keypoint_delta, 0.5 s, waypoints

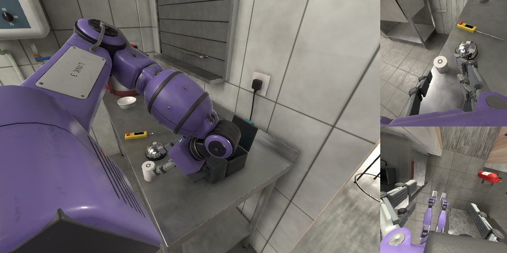R 405 165 173, 0 100 0, 53 0 -85, 128. L -89 400 386, -66 67 35, 46 -1 89, 62. Camera 490, 0 56 83, 100 0 0

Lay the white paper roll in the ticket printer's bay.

R500500500498500504503500496 L489512493500496506493493500
